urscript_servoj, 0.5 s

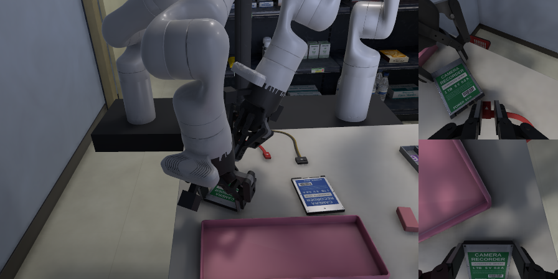R joints 52 63 62 74 -58 88 -14, 522 -56 22, -24 11 -97, -42 -91 0, 69. L joints 22 31 -23 124 -27 -2 47, 403 -26 52, 26 -45 -86, -86 -51 1, 18. Camera 983 -32 437, -84 -7 -53, -6 100 -5
servoj([0.9069, 1.0938, 1.0802, 1.2995, -1.0171, 1.5414, -0.2427]) # right
rq_move(49) # right
servoj([0.3878, 0.5345, -0.4014, 2.1624, -0.4665, -0.0352, 0.8198]) # left
rq_move(202) # left

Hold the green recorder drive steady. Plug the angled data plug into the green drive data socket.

servoj([0.9455, 1.0619, 1.1242, 1.4593, -1.0857, 1.4842, -0.3911]) # right
rq_move(78) # right
servoj([0.6127, 0.5247, -0.1971, 2.2434, -0.6798, -0.2010, 0.6550]) # left
rq_move(255) # left
